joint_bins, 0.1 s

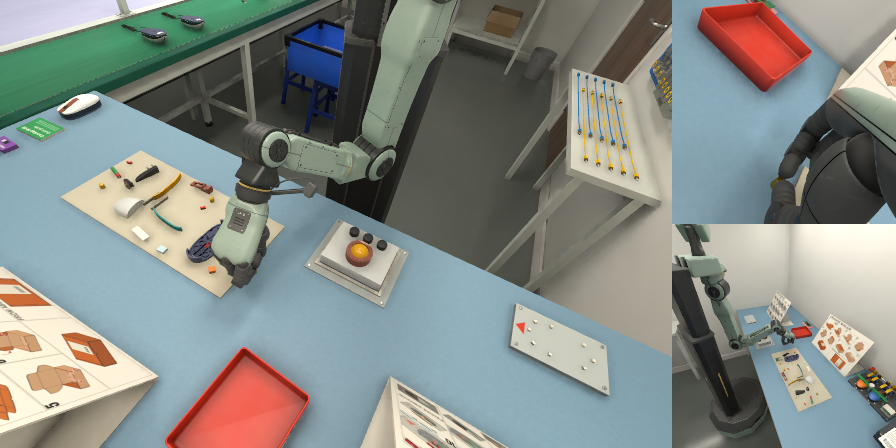R joints 48 0 123 17 -91 -24, 428 -276 41, -1 1 -100, 95 -32 -2, 0, tips 22 43 129, 25 66 131, 8 54 78, -14 51 69. Torso joints 611. Base. Camera 766 -152 621, -64 6 -76, -4 99 11

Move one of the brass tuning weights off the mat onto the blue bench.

128 127 126 128 132 127 1 128 128 128 128 128 128 128 128 128 128 128 128 128 128 128 128
